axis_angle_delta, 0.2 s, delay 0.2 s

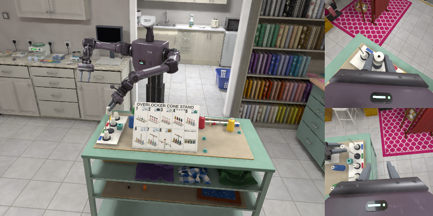R 605 -292 1159, 55 15 -82, 26 -97 0, 46. L 688 -47 1017, 47 -47 -75, -70 -71 0, 31. Base. Camera 1969 773 1808, -84 -28 -46, -33 94 4

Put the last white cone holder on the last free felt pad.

right position: 0.0 0.0 0.0
left position: -0.2 -0.1 -0.6; rotation: -0.38 -0.92 -0.06 0.4; gripper: 2.7
base: 0.0 0.0 0.0
